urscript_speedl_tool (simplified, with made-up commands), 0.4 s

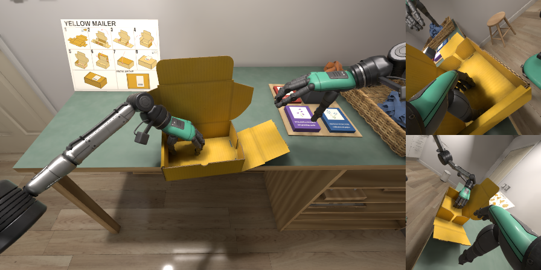R 265 327 397, -35 93 4, -92 -36 14, 96, tips 15 -12 123, 21 106 124, 4 107 126, -13 107 121, -28 104 102. L -58 482 373, 0 100 2, -100 0 -2, 60, tips 15 -9 124, 21 -83 125, 4 -84 125, -13 -85 121, -27 -87 109. Base. Head 0 41. Camera 1319, 0 73 68, 100 0 0

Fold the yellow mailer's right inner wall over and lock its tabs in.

right: speedl(in_tool([-0.049, -0.071, 0.046, -0.14, -0.18, -0.18]), a=5)
right: rq_move(75)
right: set_thumb([0.000, 0.049, 0.003])
right: set_index([0.000, -0.052, 0.003])
right: set_middle([0.000, -0.045, 0.001])
right: set_ring([0.000, -0.049, 0.000])
right: set_little([0.002, -0.024, 0.013])
left: speedl(in_tool([0.000, 0.000, 0.000, 0.00, 0.00, 0.00]), a=5)
left: rq_move(98)
left: set_thumb([0.000, 0.000, 0.000])
left: set_index([0.000, 0.000, 0.000])
left: set_middle([0.000, 0.000, 0.000])
left: set_ring([0.000, 0.000, 0.000])
left: set_little([0.000, 0.000, 0.000])
set_base([0.000, 0.000, 0.000])
set_head([0.00, 0.00])
